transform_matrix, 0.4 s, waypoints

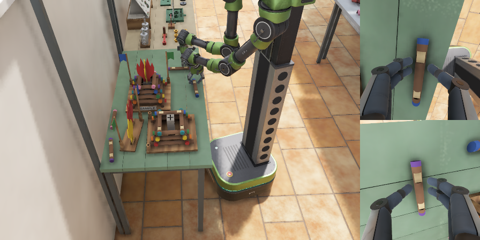R 293 -488 874, 5 19 -98, 29 94 19, 30, tips 0 -24 145, 12 23 146, -12 23 147. L 281 -274 858, 8 -12 -99, -98 18 -10, 30, tips 0 24 145, 12 -23 147, -12 -23 147. Base. Camera 822 1360 2203, -18 -69 -71, -96 28 -4
right matrix: -0.957 0.285 0.053 0.293 0.290 0.939 0.185 -0.488 0.003 0.193 -0.981 0.874; gripper: 0.030; thumb: 0.000 -0.024 0.145; index: 0.012 0.023 0.146; middle: -0.012 0.023 0.147
left matrix: -0.189 -0.979 0.079 0.281 -0.977 0.179 -0.120 -0.274 0.103 -0.099 -0.990 0.858; gripper: 0.030; thumb: 0.000 0.024 0.145; index: 0.012 -0.023 0.147; middle: -0.012 -0.023 0.147
base: 0.000 0.000 0.000

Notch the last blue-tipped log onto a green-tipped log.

right matrix: -0.957 0.287 0.054 0.293 0.292 0.939 0.184 -0.488 0.002 0.192 -0.981 0.874; index: 0.012 0.022 0.146
left matrix: -0.188 -0.980 0.069 0.282 -0.976 0.179 -0.121 -0.274 0.107 -0.091 -0.990 0.836; index: 0.012 -0.022 0.146
